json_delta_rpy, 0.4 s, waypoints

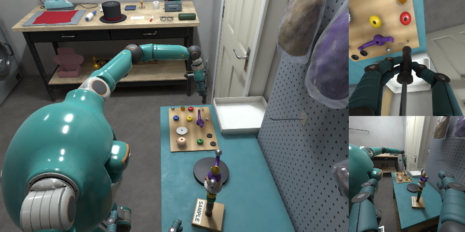R 266 -306 411, 32 95 -7, 94 -31 13, 126, tips 0 -75 146, 12 74 147, -12 74 147. L 542 540 146, 27 -9 -96, 32 95 0, 15, tips 0 16 145, 12 -15 146, -12 -17 147. Base. Camera 323 -564 934, 4 76 -65, 100 -6 -1

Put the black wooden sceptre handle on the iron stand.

{"right": {"position": {"x": 0.0, "y": -0.2, "z": -0.2}}, "left": {"position": {"x": -7.7, "y": -155.4, "z": 17.0}, "rotation": {"roll": -0.3, "pitch": 0.5, "yaw": 0.0}, "grip": 0.01, "thumb": {"thumb_x": 0.0, "thumb_y": -18.9, "thumb_z": -8.8}, "index": {"index_x": 0.0, "index_y": 13.8, "index_z": -5.1}, "middle": {"middle_x": 0.0, "middle_y": 18.0, "middle_z": -7.0}}, "base": {"forward": -0.1, "left": 0.0, "turn_left": 0.0}}
